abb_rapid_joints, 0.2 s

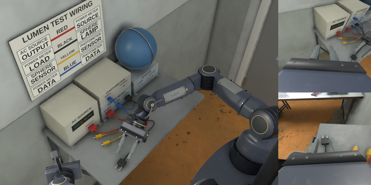R joints 19 93 72 88 116 -45 -44, 448 176 49, -16 80 -58, 98 19 0, 42. L joints 72 31 48 96 23 35 87, 536 384 159, 67 -47 -57, -57 -82 0, 31. Torso joints 526. Base. Camera -38 630 1138, 45 -50 -74, -75 -67 0
T_ROB_R: MoveAbsJ [19.0,92.8,71.8,88.2,115.8,-45.4,-44.4], vmax, fine, tool0;
T_ROB_R: g_MoveTo 41.9;
T_ROB_L: MoveAbsJ [72.3,31.1,48.5,95.9,22.6,34.9,87.5], vmax, fine, tool0;
T_ROB_L: g_MoveTo 30.9;
Set_torso [526.1];
Set_base [0.0,0.0,0.0];

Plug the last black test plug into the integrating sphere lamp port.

T_ROB_R: MoveAbsJ [18.7,93.4,71.3,88.0,115.4,-44.8,-44.4], vmax, fine, tool0;
Set_base [-0.2,0.0,0.0];
